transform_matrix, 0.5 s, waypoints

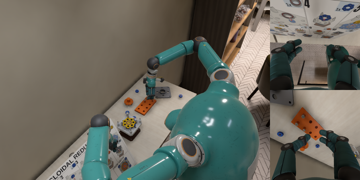R 428 -194 110, 2 14 -99, -75 66 8, 24, tips 0 -21 146, 12 20 147, -12 20 147. L 313 322 218, -2 0 -100, 0 -100 0, 73, tips 0 46 146, 12 -44 147, -12 -45 147. Base. Camera -83 642 1082, 43 -59 -69, -82 -58 -2
right matrix: -0.659 -0.752 0.019 0.428 -0.743 0.655 0.138 -0.194 -0.116 0.076 -0.990 0.110; gripper: 0.024; thumb: 0.000 -0.021 0.146; index: 0.012 0.020 0.147; middle: -0.012 0.020 0.147
left matrix: 1.000 -0.003 -0.015 0.313 -0.003 -1.000 -0.002 0.322 -0.015 0.003 -1.000 0.218; gripper: 0.073; thumb: 0.000 0.046 0.146; index: 0.012 -0.044 0.147; middle: -0.012 -0.045 0.147
base: 0.000 0.000 0.000

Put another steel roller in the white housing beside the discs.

right matrix: -0.705 -0.708 0.040 0.430 -0.699 0.704 0.124 -0.242 -0.116 0.059 -0.991 0.076; thumb: 0.000 -0.021 0.145
left matrix: 1.000 -0.003 -0.015 0.313 -0.003 -1.000 -0.002 0.322 -0.015 0.002 -1.000 0.218; index: 0.012 -0.045 0.147; middle: -0.012 -0.044 0.147
